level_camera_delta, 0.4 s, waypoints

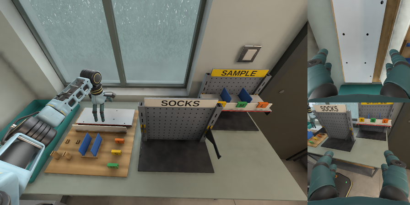R 419 345 -30, -24 48 85, 97 5 25, 112, tips 19 -66 131, 19 66 131, -19 66 131, -19 -66 131. L -285 533 491, 0 100 0, -5 0 -100, 112, tips 19 75 125, 19 -76 125, -19 -76 125, -19 76 125. Base. Head 11 44. Camera 613, 0 69 72, 100 0 0

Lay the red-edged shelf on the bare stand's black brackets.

R500500500500500500500 L501555499t500500501i500500500m500500500r500500500 B500500500
